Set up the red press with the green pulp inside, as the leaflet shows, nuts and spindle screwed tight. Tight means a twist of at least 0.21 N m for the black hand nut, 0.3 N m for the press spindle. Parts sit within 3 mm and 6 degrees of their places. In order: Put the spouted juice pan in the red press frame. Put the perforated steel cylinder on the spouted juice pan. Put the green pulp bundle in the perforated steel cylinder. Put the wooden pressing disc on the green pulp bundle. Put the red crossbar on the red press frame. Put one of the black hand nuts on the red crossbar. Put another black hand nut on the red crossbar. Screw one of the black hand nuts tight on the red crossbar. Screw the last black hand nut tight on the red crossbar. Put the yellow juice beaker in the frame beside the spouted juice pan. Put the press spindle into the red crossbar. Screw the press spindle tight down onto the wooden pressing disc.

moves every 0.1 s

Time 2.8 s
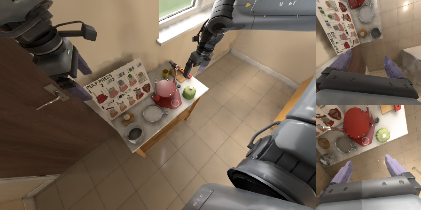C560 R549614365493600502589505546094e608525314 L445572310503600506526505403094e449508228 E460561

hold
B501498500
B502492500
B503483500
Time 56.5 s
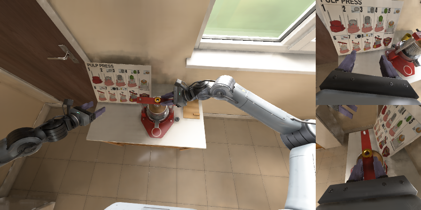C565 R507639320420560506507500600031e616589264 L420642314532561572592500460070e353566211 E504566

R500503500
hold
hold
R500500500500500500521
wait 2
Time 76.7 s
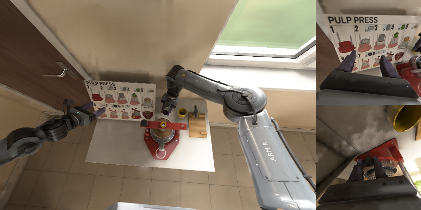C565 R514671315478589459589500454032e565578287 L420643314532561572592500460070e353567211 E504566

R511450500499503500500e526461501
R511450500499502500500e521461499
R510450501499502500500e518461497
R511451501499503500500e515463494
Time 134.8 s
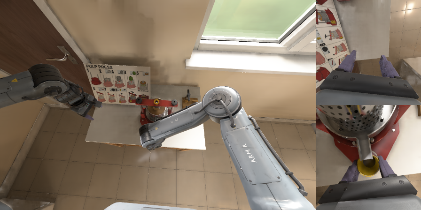C565 R498687287502593536600500493056e550578287 L416646306500600500463500407070e369549258 E504566

R501501505
R500501502
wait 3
R500500500500500500520
hold
hold
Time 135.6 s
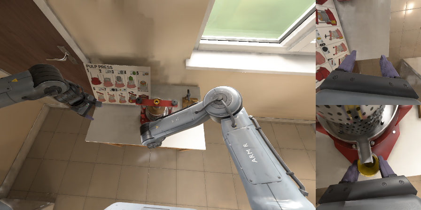C565 R498688288502593536600500493056e551578287 L416646306500600500463500407070e369549258 E504566

hold
hold
hold
hold
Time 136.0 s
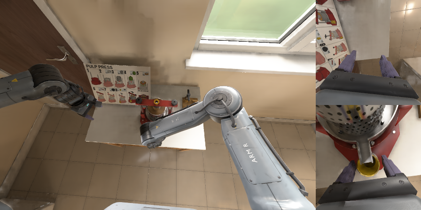C565 R498688288502593536600500493076e551578287 L416646306500600500463500407070e369549258 E504566

hold
R500500496
R499499488
R499496476500500500470e488499498
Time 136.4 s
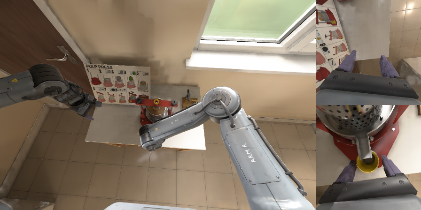C565 R497687284502593536600500493076e550579287 L416646306500600500463500407070e369549258 E504566

R499494463501500500500
R506490463503500500500
R518485472505500499500
R530482489507500499500e492482501
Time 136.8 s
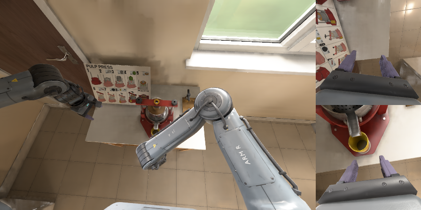C565 R503682271502591541600501493056e544578286 L416646306500600500463500407070e369549258 E504566

R539480505508500499500e500470504
R544480519508501499500e517472505
R544481528508501499500e531476505
R541483534508500499500e538476504
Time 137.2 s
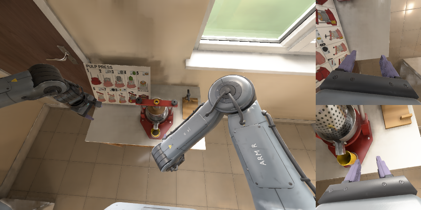C565 R522673280503585552600501493046e551566288 L416646306500600500463500407070e369549258 E504566

R537485537508500499500e543480502
R534486540508501499500e552485498
R531487543508501499500e559491494
R529488545508500499500e569502489
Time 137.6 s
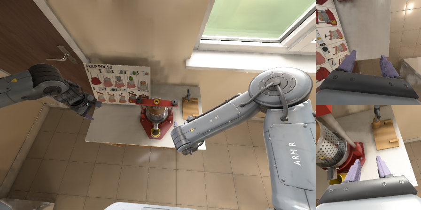C565 R536667298505578562600500492046e573559287 L416646306500600500463500407070e369549257 E504566

R527489546508500499500e572508481
R526489547508500500500e568508476
R523490548509500500500e557509474
R520490549509500499500e543510476
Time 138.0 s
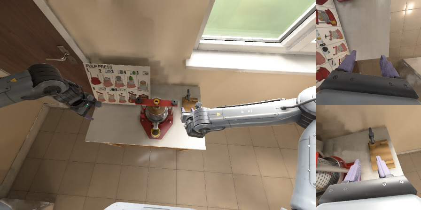C565 R548662320506570571600500491046e602563277 L416646306500600500463500407070e369549257 E504566

R518490550509500500500e533508479
R515491548508499500500e524508485
R511492542507499500500e515510489
R507493533506500500500e508509494
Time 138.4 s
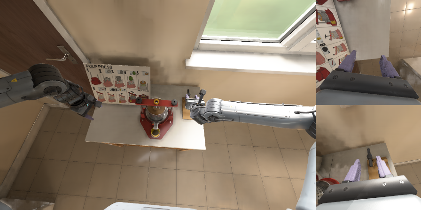C565 R555659340507561579600499491046e613567270 L416646306500600500463500407070e369549258 E504566

R503497521504500500500e503507498
R500499511e500503500
R499500504501499501500e501501499
hold
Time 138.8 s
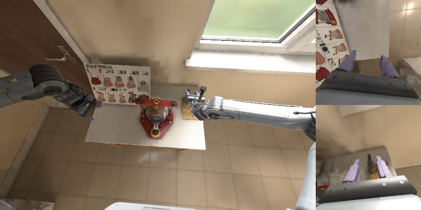C565 R555658344507559581600500491046e614569270 L416646306500600500463500407070e369549258 E504566

hold
hold
hold
hold
R500504503
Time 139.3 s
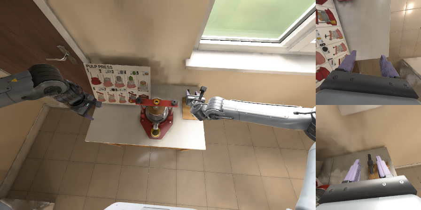C565 R555658344507559581600500492046e614569269 L416646306500600500463500407070e369549258 E504566

R500510507
R501519512e495513504
R501525516500499500500e492519504
R501527515e492519504
